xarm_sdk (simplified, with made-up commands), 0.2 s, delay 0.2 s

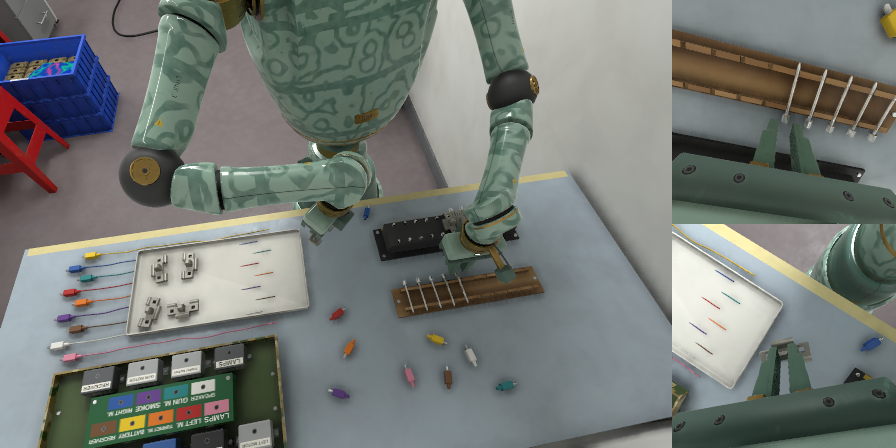R 307 -190 101, -24 -15 -96, -48 88 -2, 11. L 495 54 39, -1 0 -100, -27 -96 0, 17. Base. Camera 699 -335 769, -48 23 -84, 43 90 0
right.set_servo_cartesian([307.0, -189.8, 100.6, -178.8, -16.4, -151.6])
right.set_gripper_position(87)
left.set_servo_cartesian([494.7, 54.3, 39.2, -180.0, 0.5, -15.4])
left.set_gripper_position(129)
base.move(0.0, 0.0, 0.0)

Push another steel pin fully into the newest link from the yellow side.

right.set_servo_cartesian([328.8, -135.9, 102.6, -179.2, -16.5, -110.7])
right.set_gripper_position(0)
left.set_servo_cartesian([494.6, 54.4, 22.5, -180.0, -0.3, -15.5])
base.move(0.1, 0.0, 0.0)
